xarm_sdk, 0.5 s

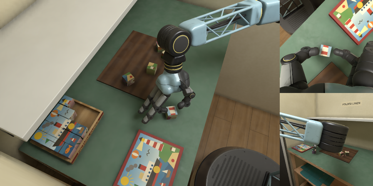R 571 88 61, -30 27 -92, 61 79 3, 41, tips 0 -33 158, 30 123 159, 0 31 161, -30 119 162. Camera 482 459 738, 29 -45 -84, -83 -56 1
arm.set_servo_cartesian([570.8, 88.4, 61.4, 178.0, -23.4, 143.0])
arm.set_gripper_position(230)
arm.move_thumb(0.0, -33.3, 157.9)
arm.move_index(30.3, 122.8, 158.7)
arm.move_middle(0.0, 31.1, 160.5)
arm.move_ring(-30.3, 118.8, 162.1)

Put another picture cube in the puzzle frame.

arm.set_servo_cartesian([573.2, 84.7, 59.4, 177.7, -44.6, 131.7])
arm.set_gripper_position(231)
arm.move_thumb(0.0, -33.5, 158.1)
arm.move_index(30.3, 125.3, 156.3)
arm.move_middle(0.0, 31.2, 160.5)
arm.move_ring(-30.3, 124.4, 156.5)
